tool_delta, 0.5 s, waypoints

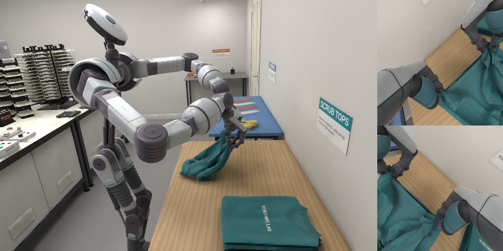R 188 560 1188, -28 96 -2, 95 28 10, 0, tips 22 45 153, 31 64 155, 6 62 153. L 208 558 1399, -26 96 9, -91 -28 31, 0, tips 22 -46 153, 29 -66 155, 6 -63 153. Base. Camera 763, -2 35 94, 100 7 0

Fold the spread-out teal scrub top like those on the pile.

R489558537501500501500t503536484i498473487m501492495 L490442537498501500501t504465484i499525488m501509495 B500500500
